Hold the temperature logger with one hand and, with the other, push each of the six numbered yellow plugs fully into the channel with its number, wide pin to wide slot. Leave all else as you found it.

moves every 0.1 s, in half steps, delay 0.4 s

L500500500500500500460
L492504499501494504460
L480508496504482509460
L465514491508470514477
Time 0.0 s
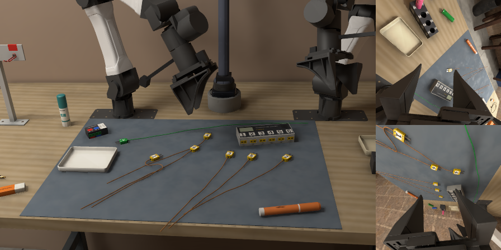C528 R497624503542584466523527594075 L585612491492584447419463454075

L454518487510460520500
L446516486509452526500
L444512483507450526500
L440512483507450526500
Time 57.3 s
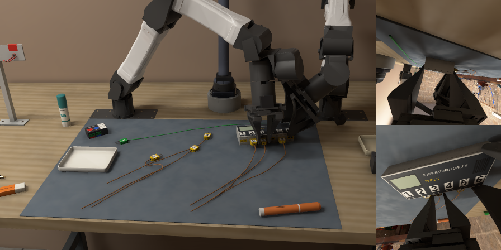C528 R540645494504593463600497503022 L554644507421561496506501400060

R496472497
R489446492500502500500
R458432488498508498500
R417432486498516498500
R385438486500520498500
R371454492500522498500
R367468501502524500500
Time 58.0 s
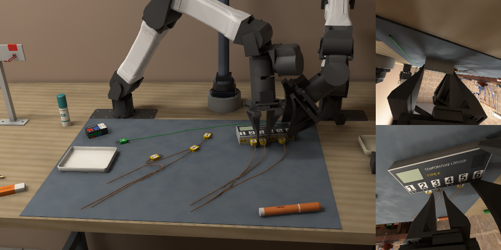C528 R536639493502593463600498502022 L554644507421561496506501400060

R369476504504524501500
R369478502504526501500
R366482499504530501500
R365488501504536501500
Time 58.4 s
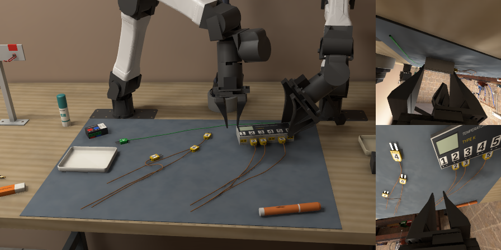C528 R513630491498593463599497486022 L554644507421561496506501400060

R367494501504542501500
R376506501504548501500
R393518498504554501500
R433534498504556501500
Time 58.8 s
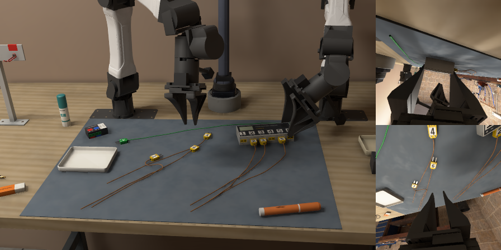C528 R487626488490593465594497465022 L554644507421561496506501400060

R472546497504554503500
R497560493503548505500
R509568494503538505500
R511562498501522504500
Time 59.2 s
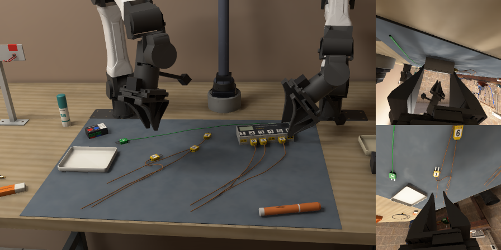C528 R468629487479594472576498435022 L554644507421561496506501400060

R504550501
R500532502
R498518502500502502500
hold
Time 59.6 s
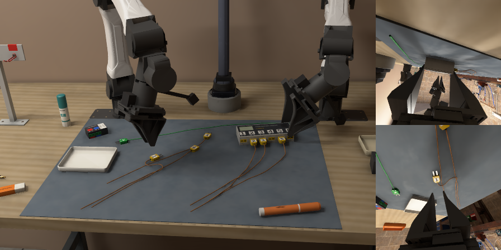C528 R469640486471594479557499418022 L554644507421561496506501400060

hold
hold
R498524502499502506508
R496538501499502508500
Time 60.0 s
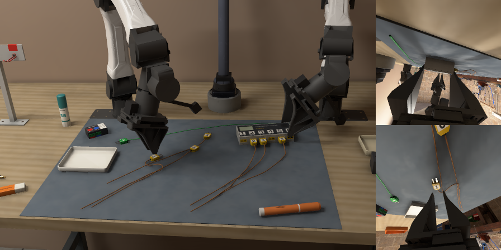C528 R469643486471594480556499417022 L554644507421561496506501400060

R495538503
R496528501
R498518502
hold
hold
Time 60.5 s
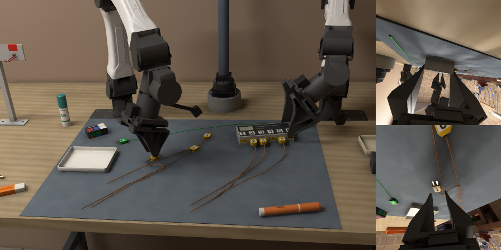C528 R469647486469593480555500417030 L554644507421561496506501400060

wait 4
R498512502499502504470
hold
hold
hold
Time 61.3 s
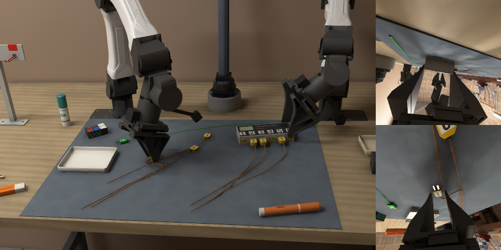C528 R469648486469593479555500417030 L554644507421561496506501400060

R498512502502500502500
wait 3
R500484502
R508458501502496502500
R539444499500478502500
R576442494496460499500
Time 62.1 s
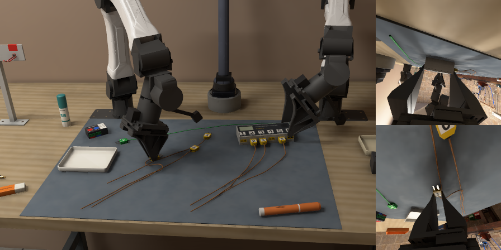C528 R469648486468592479555500416015 L554644507421561496506501400060

R601456493496450497500
R609476494498446498500
R610496500502444498500
R613502503504442499500
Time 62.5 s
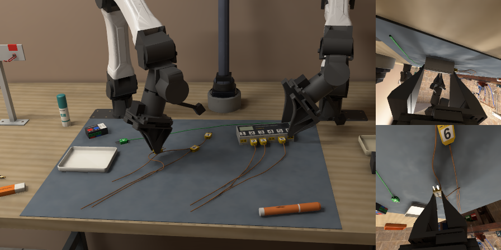C528 R476641487470593477566502424015 L554644507421561496506501400060

R616498500504444499500
R616496500503446496500
R609500502503448496500
R597506506503452496500
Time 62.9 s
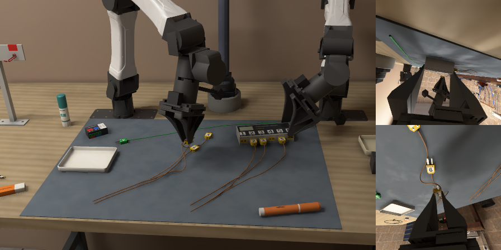C528 R496638486482593468589502454015 L554644507421561496506501400060

R588512507503458496500
R580518509503464496500
R557530511503476496500
R534542513501486496500
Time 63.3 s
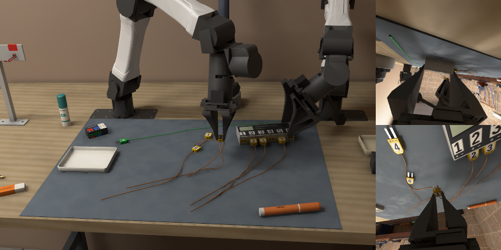C528 R516637487494593465599501486015 L554644507421561496506501400060

R518542514
R513540515
R510528512502498498500
hold
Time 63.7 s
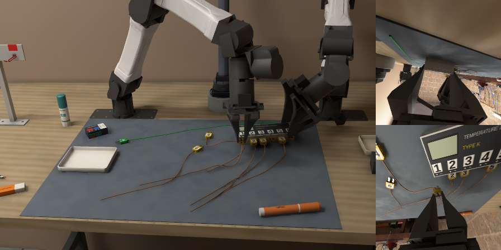C528 R525642488500594465600501503015 L554644507421561496506501400060

hold
hold
hold
hold
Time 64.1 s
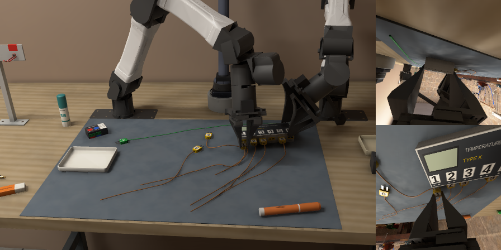C528 R527645489502593464600500504015 L554644507421561496506501400060

hold
R503516507
hold
hold
